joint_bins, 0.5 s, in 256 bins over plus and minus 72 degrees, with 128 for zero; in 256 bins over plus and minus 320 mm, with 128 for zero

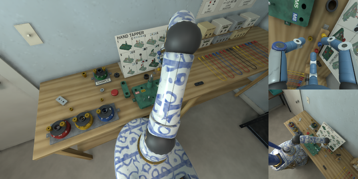R joints 32 30 -5 83 3 67 -25, 481 -292 153, 0 0 -100, 98 -20 0, 44, tips 0 -30 146, 26 15 146, -26 15 147. Torso joints 522. Base. Head -22 55. Camera 7 124 675, 53 -21 -82, -37 -93 0

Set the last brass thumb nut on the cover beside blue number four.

136 142 131 127 127 114 104 80 128 128 128 128 128 128 128 128 128 128 128 128 128 128 128
